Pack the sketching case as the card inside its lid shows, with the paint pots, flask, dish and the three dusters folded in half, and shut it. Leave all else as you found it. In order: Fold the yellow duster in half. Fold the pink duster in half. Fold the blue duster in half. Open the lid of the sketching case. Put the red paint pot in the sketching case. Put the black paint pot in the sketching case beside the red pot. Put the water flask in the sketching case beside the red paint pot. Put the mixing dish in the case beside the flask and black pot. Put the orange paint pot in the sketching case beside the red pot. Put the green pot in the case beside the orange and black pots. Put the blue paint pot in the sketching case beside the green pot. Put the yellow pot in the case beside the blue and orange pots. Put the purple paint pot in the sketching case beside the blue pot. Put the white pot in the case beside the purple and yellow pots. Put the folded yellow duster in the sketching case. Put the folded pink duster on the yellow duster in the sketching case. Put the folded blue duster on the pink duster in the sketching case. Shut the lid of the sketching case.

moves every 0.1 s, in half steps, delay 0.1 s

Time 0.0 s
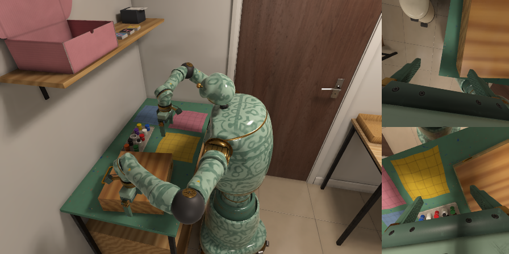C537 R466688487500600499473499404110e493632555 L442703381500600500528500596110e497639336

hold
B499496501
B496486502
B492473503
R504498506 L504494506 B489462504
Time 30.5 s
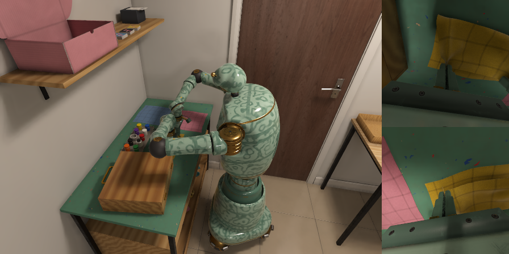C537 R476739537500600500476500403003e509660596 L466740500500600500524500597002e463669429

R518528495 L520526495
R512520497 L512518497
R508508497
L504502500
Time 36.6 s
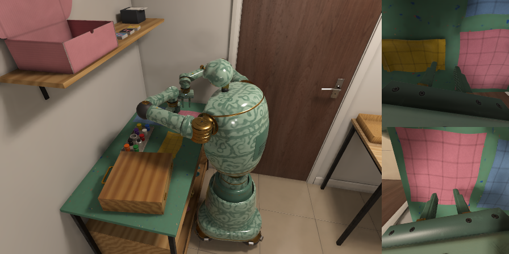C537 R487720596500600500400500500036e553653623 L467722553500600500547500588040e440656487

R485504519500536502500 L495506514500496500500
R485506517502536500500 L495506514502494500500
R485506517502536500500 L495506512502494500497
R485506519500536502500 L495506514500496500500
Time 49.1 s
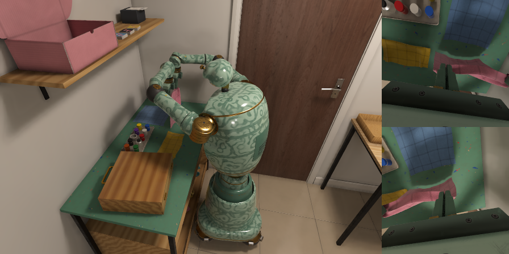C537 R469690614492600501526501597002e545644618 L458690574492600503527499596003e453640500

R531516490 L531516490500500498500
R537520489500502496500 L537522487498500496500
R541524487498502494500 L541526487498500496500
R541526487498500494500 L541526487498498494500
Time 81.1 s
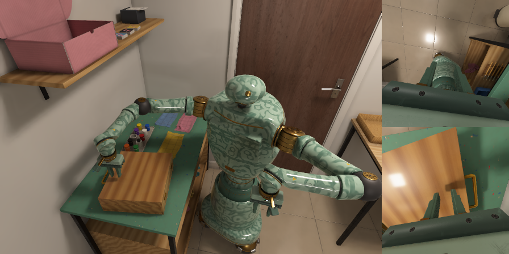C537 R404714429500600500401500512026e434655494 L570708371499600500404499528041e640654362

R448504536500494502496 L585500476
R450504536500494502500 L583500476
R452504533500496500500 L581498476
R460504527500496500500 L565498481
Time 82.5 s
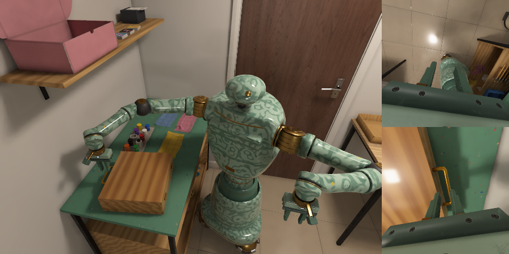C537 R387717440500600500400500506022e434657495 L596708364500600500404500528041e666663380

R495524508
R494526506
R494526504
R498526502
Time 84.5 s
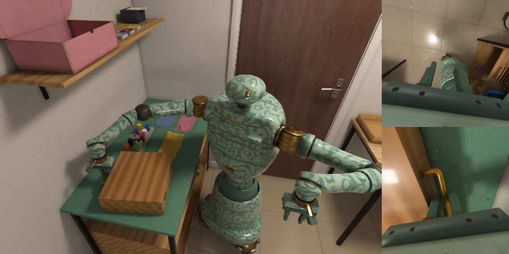C537 R386731441500600500400500506019e434664494 L596708364500600500404500528041e666663380

hold
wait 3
R502494500
R504486500
R504476500500500500500
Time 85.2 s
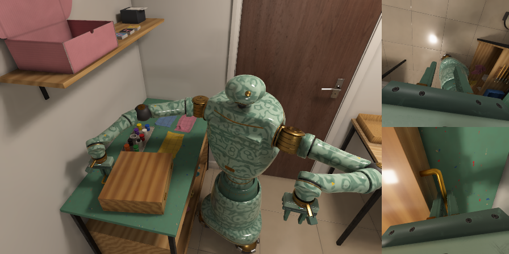C537 R385731441500600500400500507010e434664494 L596708364500600500404500528041e666663380

R506472500
R506464500
R508458499
R510452499
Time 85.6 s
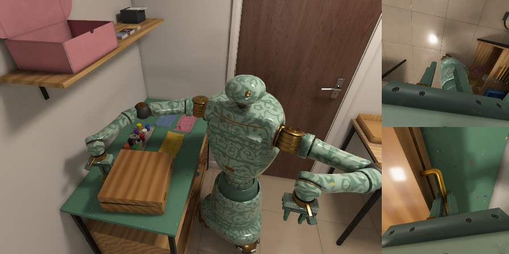C537 R386726441500600500400500507010e434662495 L596708364500600500404500528041e666663380

R514448499
R516446499
R518446499
R520444499
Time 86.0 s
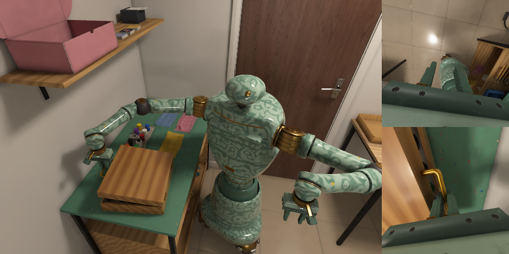C537 R388715441499600500400499507010e434656497 L596708364500600500404500528041e666663380

R522446498
R524448498
R526450498
R528450498
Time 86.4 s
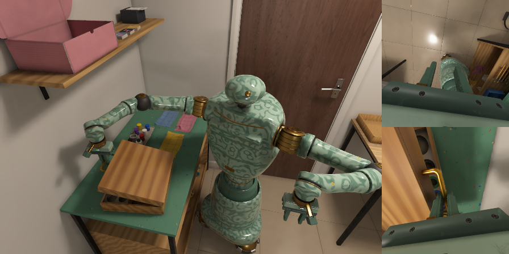C537 R391704441499600500400499507010e434651499 L596708364500600500404500528041e666663380

R530450498
R532452496
R534454496
R534458496500500498500
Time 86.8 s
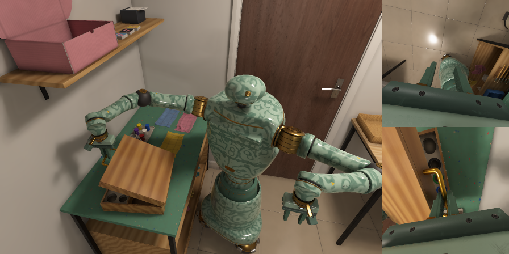C537 R396694440499600500400499507010e435646502 L596708364500600500404500528041e666663380

R532464498
R528472498
R524480498
R516490499
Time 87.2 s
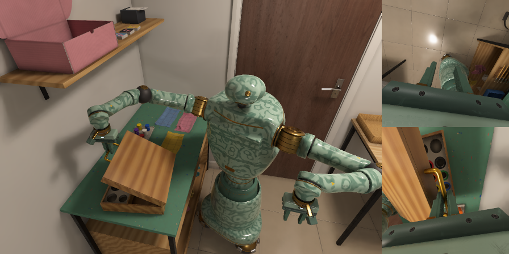C537 R401686440499600500400499507010e436642503 L596708364500600500404500528041e666663380

hold
hold
R514492499
R522482496
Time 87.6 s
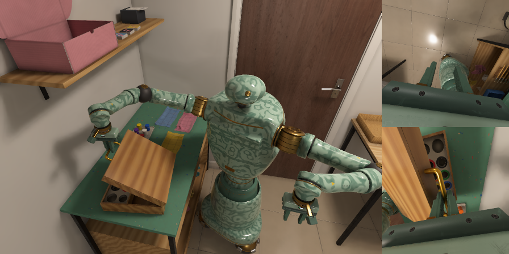C537 R403684440499600500400499507010e437641503 L596708364500600500404500528041e666663380

R530470496
R538464495
R542462495
R544462495
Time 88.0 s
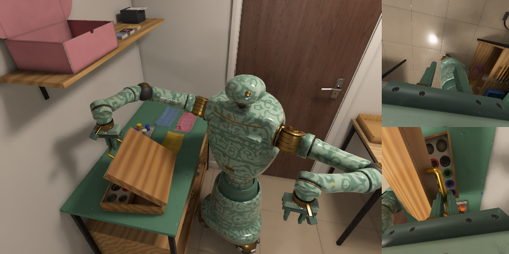C537 R407679440499600500400499507010e437638504 L596708364500600500404500528041e666663380

R544464495
R546466495
R548466495
R548468495
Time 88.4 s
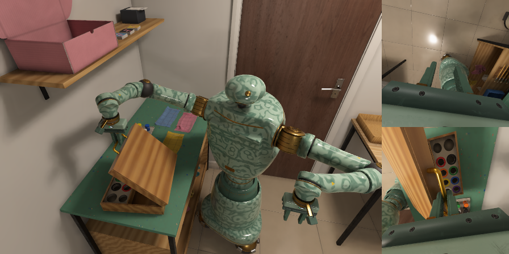C537 R416671439499600500400499507010e439634505 L596708364500600500404500528041e666663380

R548470495
R548472495
R544474495498500498500
R538478495
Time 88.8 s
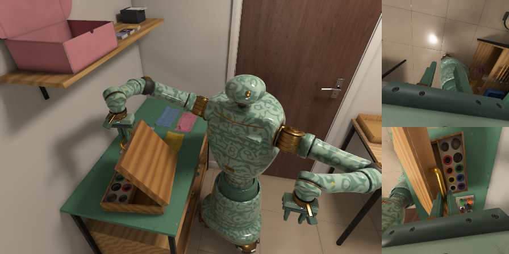C537 R426664439499600501400499507010e440631506 L596708364500600500404500528041e666663380

R524488496
hold
hold
hold
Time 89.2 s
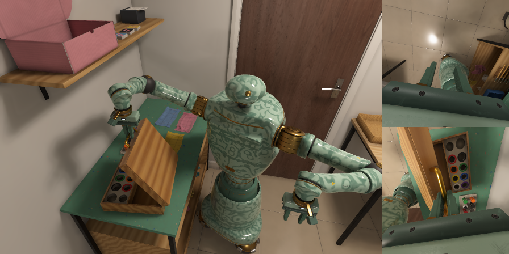C537 R431661438499600500400500507010e441629506 L596708364500600500404500528041e666663380

R512494499
R524488498
R536484495
R546480495
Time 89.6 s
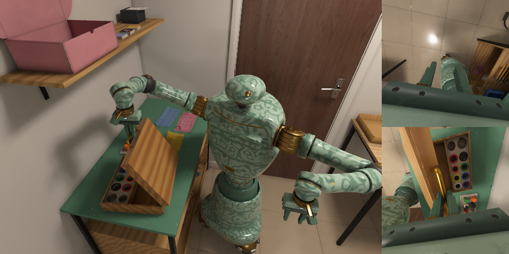C537 R434660438499600500400499507010e441629506 L596708364500600500404500528041e666663380

R552480494
R554482494
R552484494
R552484494
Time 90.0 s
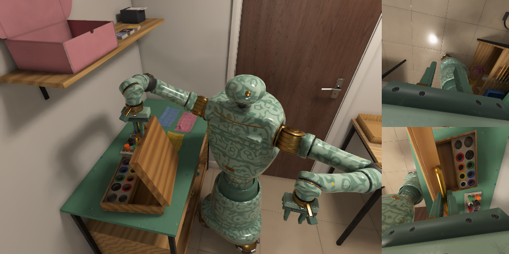C537 R444656437499600500400499507010e443627505 L596708364500600500404500528041e666663380

R554486494
R554488494
R554490496
R554492496
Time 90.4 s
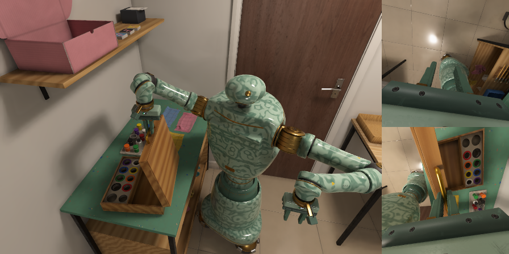C537 R456653436499600500400499508010e444625503 L596708364500600500404500528041e666663380

R548494497
R542496497
R524498498
hold
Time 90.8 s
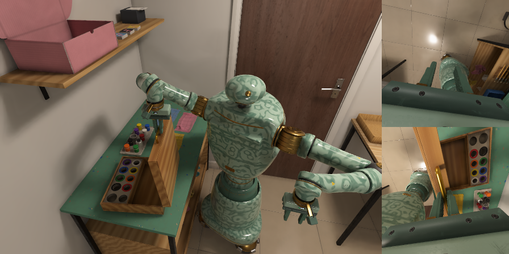C537 R465652436499600500400499507010e445624500 L596708364500600500404500528041e666663380

hold
hold
R504500500
R508500499
R512500499
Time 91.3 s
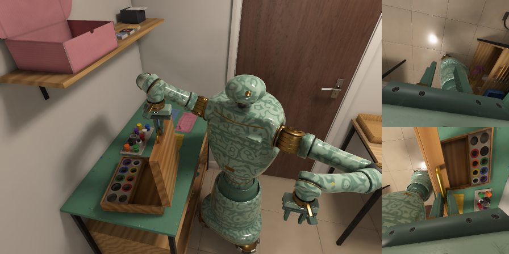C537 R466652436500600500400500507010e445624500 L596708364500600500404500528041e666663380

R512500499
R512500499
R512500499
R512500499
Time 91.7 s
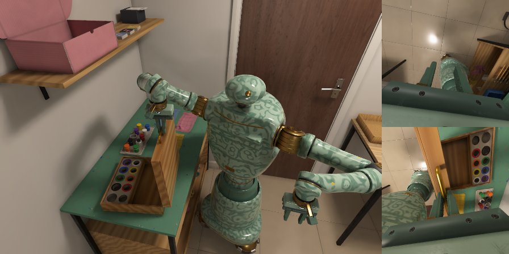C537 R468652435500600500400500507010e445624499 L596708364500600500404500528041e666663380

R512500499
R512500499
R512500499
R512500499
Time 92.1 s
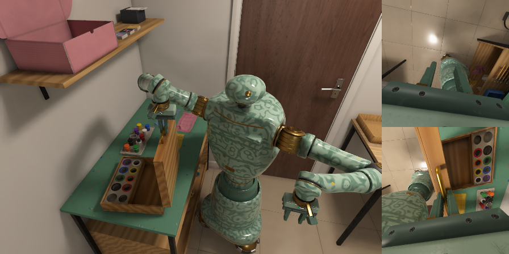C537 R471652435500600500400500507010e445623498 L596708364500600500404500528041e666663380

R512500499
R512500499
R512500499
R512500499
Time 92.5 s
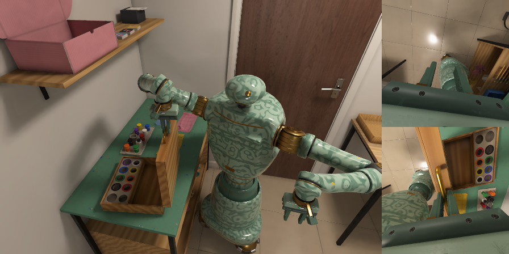C537 R473652435500600500400500507010e445623497 L596708364500600500404500528041e666663380

R512500499
R512500499
R512500499
R512500499
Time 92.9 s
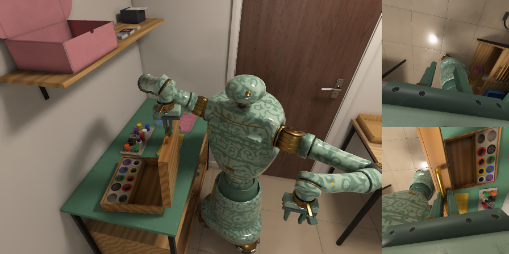C537 R476653435500600500400500507010e445623496 L596708364500600500404500528041e666663380

R512500499
R512500499
R512500499
R512500499
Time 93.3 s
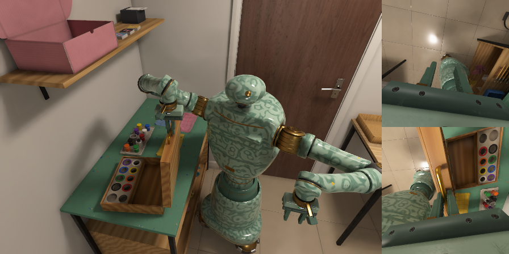C537 R478653435500600500400500508010e446623494 L596708364500600500404500528041e666663380

R512500499
R512500499
R512500499
R512502499
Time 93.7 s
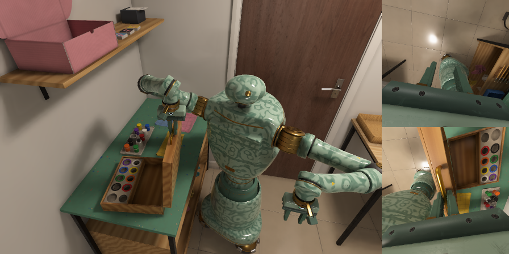C537 R481653435500600500400500508010e446623493 L596708364500600500404500528041e666663380

R512502499
R512502499
R512502499
R512502499
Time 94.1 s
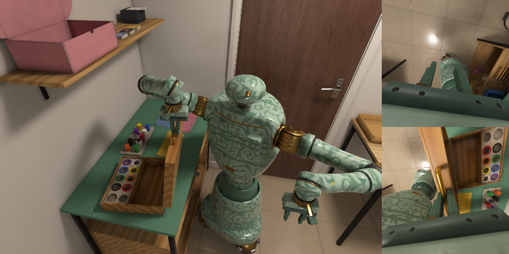C537 R483654434500600500400500508010e446623492 L596708364500600500404500528041e666663380

R512502499
R512502499
R512502499
R510502499
